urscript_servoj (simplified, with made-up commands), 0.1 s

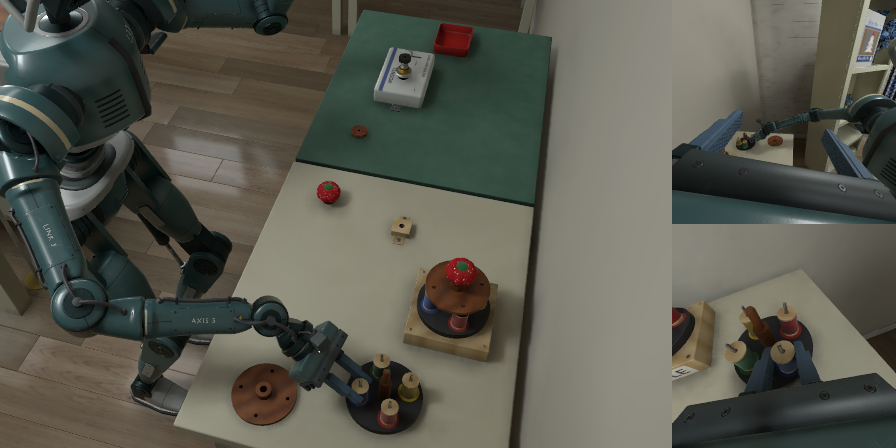R joints 55 44 -65 71 22 -40 -122, 695 -363 889, 81 -14 -57, -17 -98 0, 28. L joints 58 42 -6 107 -57 76 -33, 404 157 1335, 10 -99 -7, -97 -8 -23, 110. Torso joints 415. Base. Camera 800 -884 1947, -18 63 -76, 96 27 0
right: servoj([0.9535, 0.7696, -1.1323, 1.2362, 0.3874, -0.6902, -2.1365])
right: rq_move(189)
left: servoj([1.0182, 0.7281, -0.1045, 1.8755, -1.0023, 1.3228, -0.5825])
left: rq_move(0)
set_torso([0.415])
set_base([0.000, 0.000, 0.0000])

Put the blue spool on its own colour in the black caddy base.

right: servoj([0.9501, 0.7696, -1.1331, 1.2346, 0.3851, -0.6876, -2.1339])
right: rq_move(255)
left: servoj([1.0187, 0.7276, -0.1054, 1.8747, -1.0028, 1.3228, -0.5828])
set_base([0.000, 0.000, 0.0001])
